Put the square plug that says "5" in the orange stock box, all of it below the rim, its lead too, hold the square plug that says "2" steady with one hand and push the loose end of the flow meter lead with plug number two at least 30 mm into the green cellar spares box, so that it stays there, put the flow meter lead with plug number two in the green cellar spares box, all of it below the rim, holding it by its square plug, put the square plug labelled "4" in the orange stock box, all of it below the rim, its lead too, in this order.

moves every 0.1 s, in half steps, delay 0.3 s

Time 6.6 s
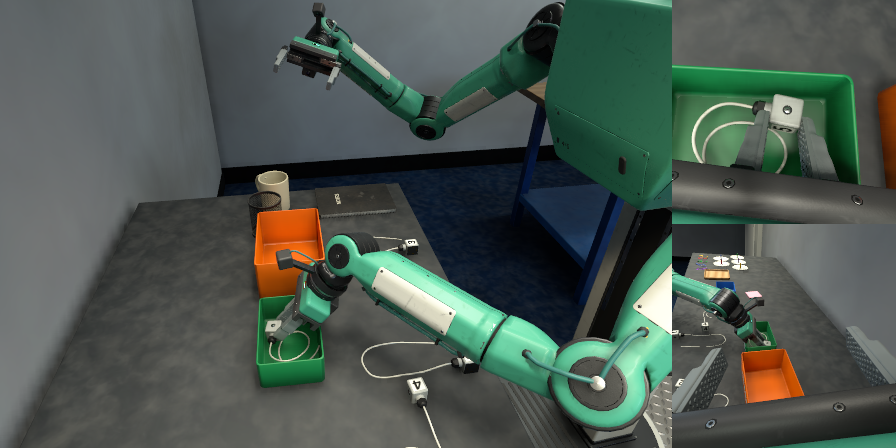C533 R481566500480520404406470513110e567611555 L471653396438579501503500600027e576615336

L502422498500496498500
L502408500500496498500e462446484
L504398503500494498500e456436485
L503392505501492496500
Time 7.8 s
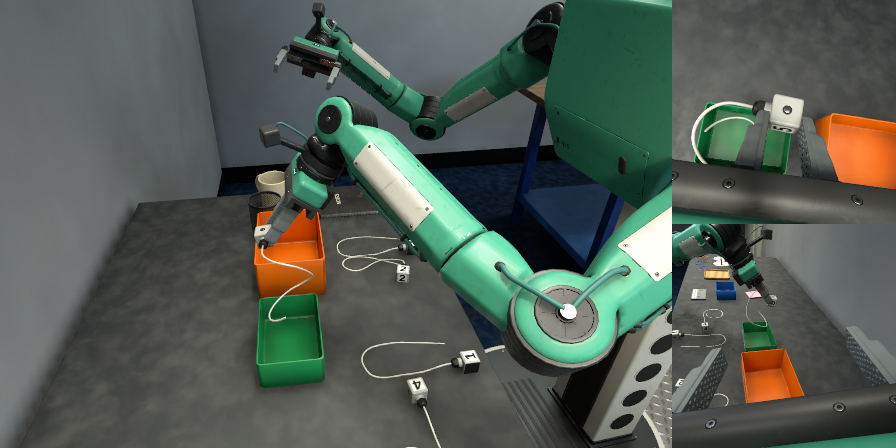C533 R481566500480520404406470513110e567611555 L471601402443582494489499599027e556588336

L498474589501490496500e466442579
L499484596501492496500e473462592
L498492598501492496500e480472600
L500496592500492498500e486466589
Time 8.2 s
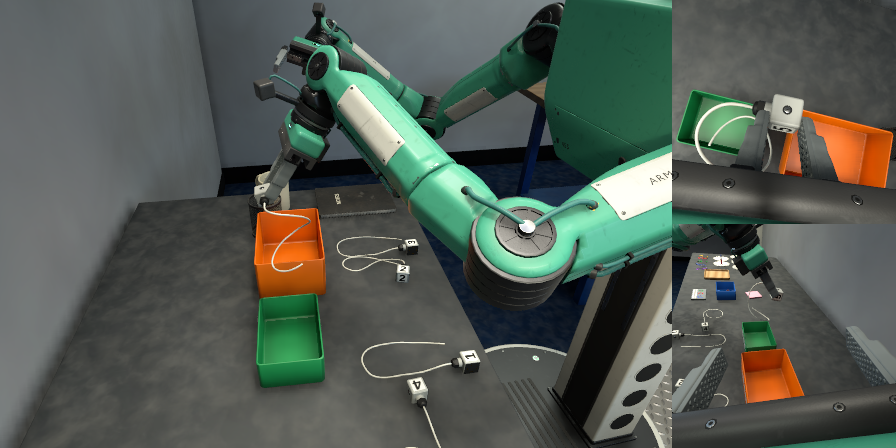C533 R481566500480520404406470513110e567611555 L470591417447584490480500598027e547572348

L498496579500492500500e490460580
L499496563502494498500
L500494551502496498500
L501496537
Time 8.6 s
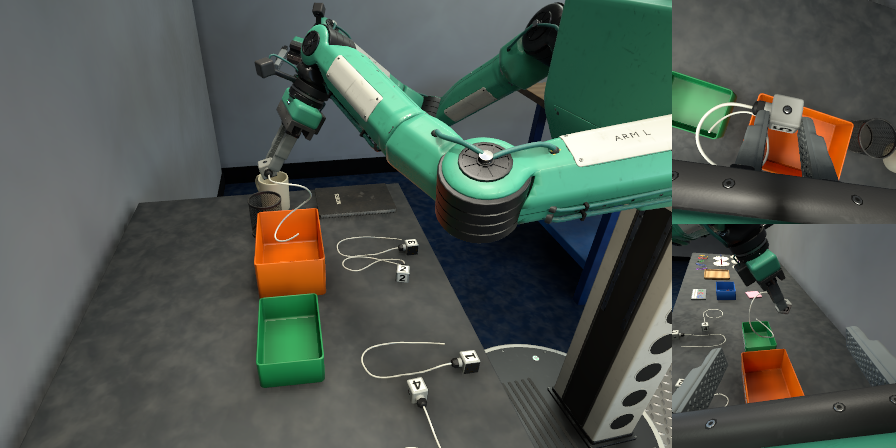C533 R481566500480520404406470513110e567611555 L469589438451586486474500597027e542563367

L503496527500498500500
L503496513
hold
L503498496
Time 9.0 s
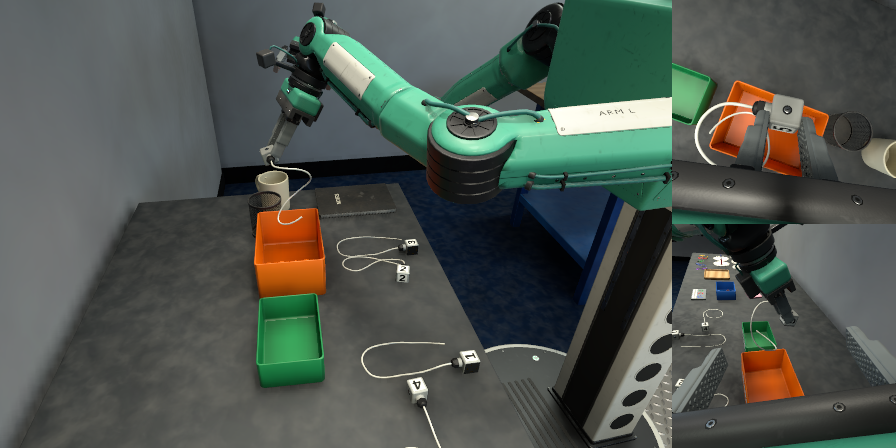C533 R481566500480520404406470513110e567611555 L468589450452587485470500596027e542559379

hold
hold
hold
hold
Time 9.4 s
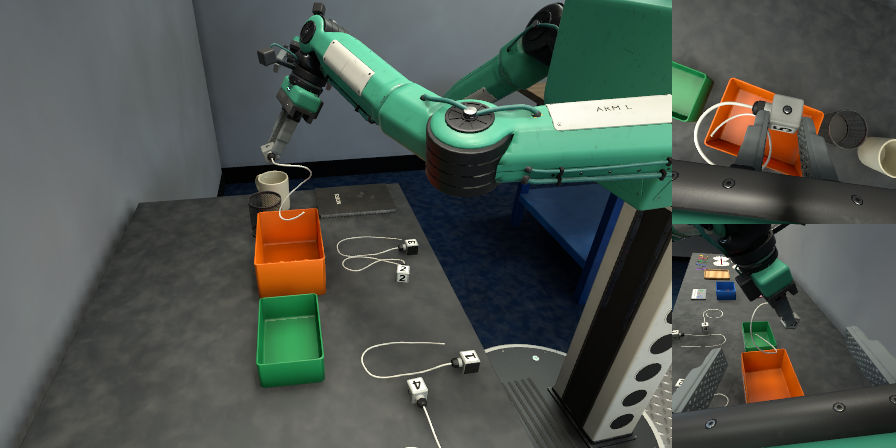C533 R481566500480520404406470513110e567611555 L468588452452587485470500595027e542558381

hold
hold
hold
L494522501499514504500
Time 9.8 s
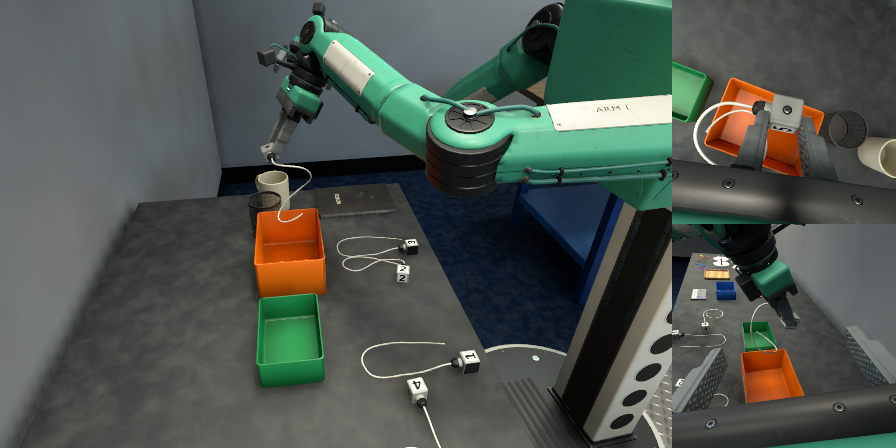C533 R481566500480520404406470513110e567611555 L468589452452587485470500595027e542558381

L487550503498528508500
L485570503498530508500
L489580502501524506500
L498584500
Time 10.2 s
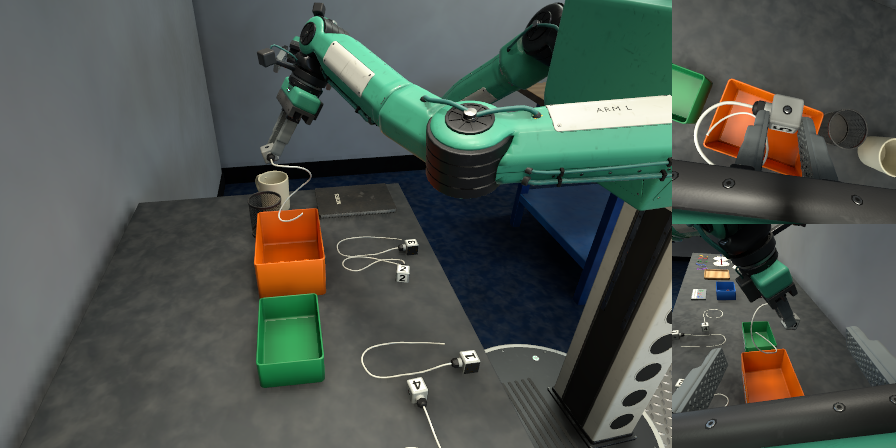C533 R481565500480520404406470513110e567611555 L468590452451586486474500596027e542559381

L509586496500504500500
L513586488
L514588482500500498500
L507588485501500496500
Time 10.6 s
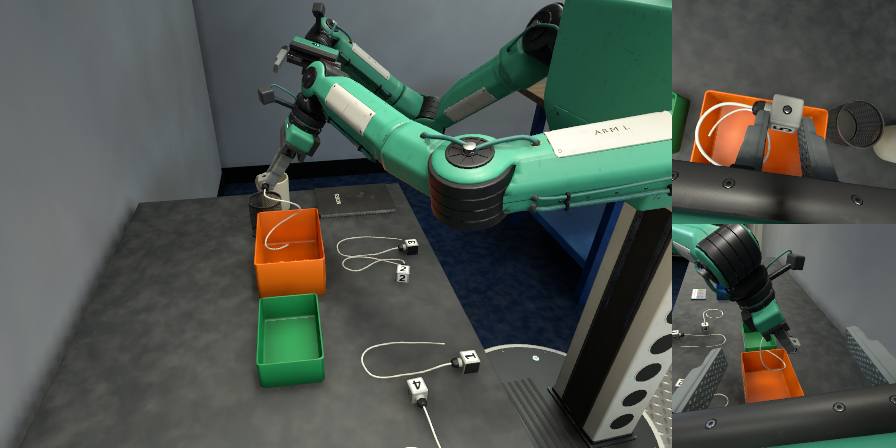C533 R481566499480520404406470513110e567611555 L465607453446584495490500599027e543569376

L500588492502500492500
L495588497502500492500
L495582497502500492500
L496568497501500494500
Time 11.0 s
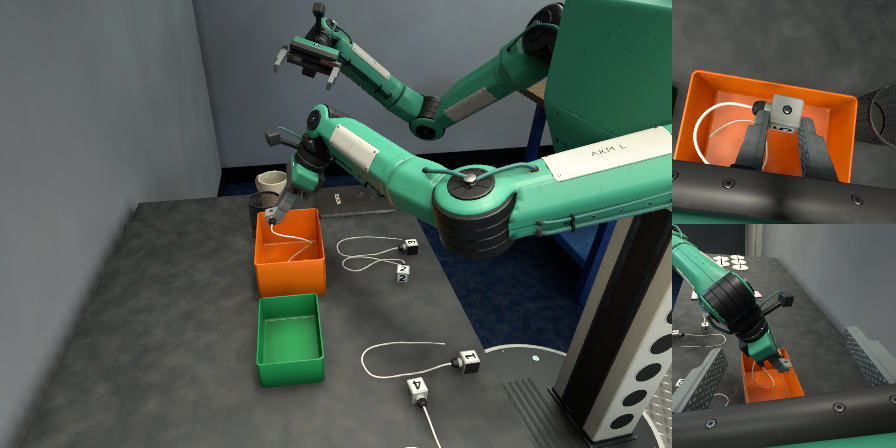C533 R481565499480520404406470513110e567611555 L467627450447585495490500600027e545578374

L498552498
L500540498
L503534496500500500517
L502518498
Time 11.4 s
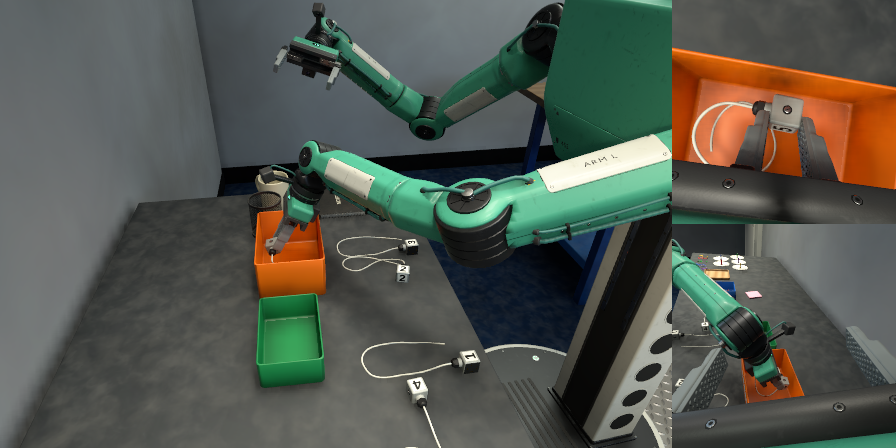C533 R481566500480520404406470513110e567611555 L465645450453588495490500600027e548585379

hold
L502498498
hold
hold
